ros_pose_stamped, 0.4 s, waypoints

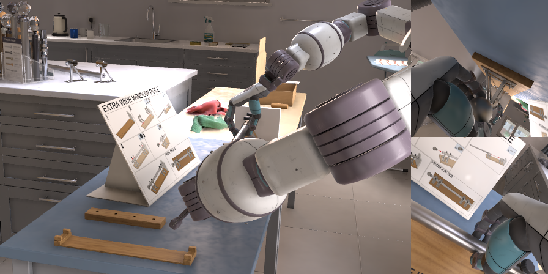R 683 -208 112, 0 0 -100, 98 21 0, 22, tips 21 37 152, 34 79 154, 9 79 154. L 589 234 104, 64 -76 16, 62 62 47, 42, tips 21 -25 153, 34 -88 155, 9 -88 155. Base. Camera 93 1379 533, 40 -88 -26, -91 -42 3
right_pose: {position: {x: 0.6831, y: -0.2081, z: 0.1118}, orientation: {x: -0.630, y: -0.776, z: 0.000, w: 0.002}}
right_gripper: {position: 0.0218}
right_thumb: {thumb_x: 0.0207, thumb_y: 0.0372, thumb_z: 0.1525}
right_index: {index_x: 0.0343, index_y: 0.0795, index_z: 0.1543}
right_middle: {middle_x: 0.0089, middle_y: 0.0792, middle_z: 0.1542}
left_pose: {position: {x: 0.5888, y: 0.2339, z: 0.1038}, orientation: {x: 0.411, y: 0.503, z: -0.141, w: 0.748}}
left_gripper: {position: 0.0425}
left_thumb: {thumb_x: 0.0213, thumb_y: -0.0250, thumb_z: 0.1533}
left_index: {index_x: 0.0336, index_y: -0.0879, index_z: 0.1547}
left_middle: {middle_x: 0.0088, middle_y: -0.0879, middle_z: 0.1547}
base: {forward: 0.0000, left: 0.0000, turn_left: 0.000}

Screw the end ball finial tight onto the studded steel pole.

right_pose: {position: {x: 0.6844, y: -0.2123, z: 0.1114}, orientation: {x: -0.632, y: -0.775, z: 0.001, w: 0.000}}
right_gripper: {position: 0.0069}
right_thumb: {thumb_x: 0.0203, thumb_y: 0.0612, thumb_z: 0.1444}
right_index: {index_x: 0.0325, index_y: 0.0703, index_z: 0.1523}
right_middle: {middle_x: 0.0080, middle_y: 0.0662, middle_z: 0.1486}
left_pose: {position: {x: 0.5890, y: 0.2341, z: 0.1021}, orientation: {x: 0.478, y: 0.253, z: 0.026, w: 0.841}}
left_gripper: {position: 0.0279}
left_thumb: {thumb_x: 0.0225, thumb_y: -0.0351, thumb_z: 0.1514}
left_index: {index_x: 0.0329, index_y: -0.0823, index_z: 0.1537}
left_middle: {middle_x: 0.0088, middle_y: -0.0811, middle_z: 0.1526}
base: {forward: 0.0000, left: 0.0001, turn_left: 0.000}
